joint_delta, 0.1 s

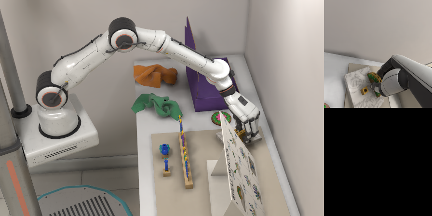R joints 18 48 79 -60 43 63, 739 -313 64, -9 -6 -99, 53 -85 0, 11, tips 29 55 178, 27 92 181, 4 82 179, -18 96 173, -39 106 155. Torso joints 538. Base. Camera -169 -1510 1440, 32 70 -64, 90 -44 -3

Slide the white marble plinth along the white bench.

R515484531531408438489t488523491i501479494m500500500l500500500 B500500500
